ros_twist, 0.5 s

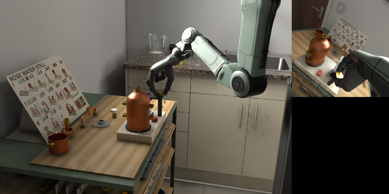R 431 -191 1021, 0 7 -100, 100 9 1, 20, tips 19 37 148, 31 76 150, 8 77 150, -13 52 67. Base. Camera 137 1228 1504, 23 -91 -33, -97 -25 1

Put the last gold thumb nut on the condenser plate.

twist: {linear: {x: 0.001, y: 0.001, z: -0.004}, angular: {x: 0.00, y: 0.00, z: -0.22}}
gripper: {position: 0.005}
thumb: {thumb_x: 0.000, thumb_y: 0.000, thumb_z: 0.000}
index: {index_x: 0.000, index_y: 0.000, index_z: 0.000}
middle: {middle_x: 0.000, middle_y: 0.000, middle_z: 0.000}
ring: {ring_x: 0.000, ring_y: 0.000, ring_z: 0.000}
cmd_vel: {linear: {x: 0.000, y: 0.000}, angular: {z: 0.000}}
